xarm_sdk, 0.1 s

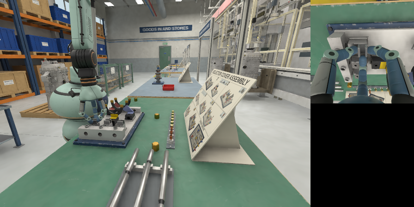R 202 -305 873, 4 -2 -100, 53 85 1, 19, tips 0 -19 146, 17 11 147, -11 8 144. Base. Camera 545 -847 1120, -14 95 -29, 99 14 -2
arm.set_servo_cartesian([201.6, -304.6, 873.1, 179.6, 2.7, 148.0])
arm.set_gripper_position(114)
arm.move_thumb(0.0, -19.4, 146.2)
arm.move_index(16.5, 11.2, 146.5)
arm.move_middle(-10.6, 7.8, 144.1)
base.move(0.0, 0.0, 0.0)

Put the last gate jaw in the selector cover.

arm.set_servo_cartesian([201.4, -304.6, 873.2, 179.6, 2.7, 148.0])
arm.set_gripper_position(143)
arm.move_thumb(0.0, -21.6, 146.1)
arm.move_index(17.9, 11.8, 146.4)
arm.move_middle(-12.9, 9.7, 144.0)
base.move(-0.2, 0.0, 0.0)
